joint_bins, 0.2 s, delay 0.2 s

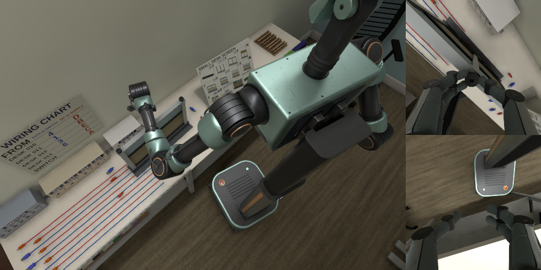R joints -49 9 120 9 -74 -85, 130 -256 134, -5 4 -100, 2 100 4, 45, tips 0 -31 145, 12 30 146, -12 30 146. L joints 3 40 103 41 -104 159, 422 422 298, -2 1 -100, 87 -49 -2, 17, tips 0 17 145, 12 -18 147, -12 -18 146. Torso joints 928. Base. Camera -177 459 1271, 39 -21 -90, -47 -88 0

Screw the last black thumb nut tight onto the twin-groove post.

128 128 128 128 128 128 91 128 128 128 128 128 128 128 128 128 128 128 128 128 128 128 5 128 128 128 128 128 128 128 128 128 128 128 128 128
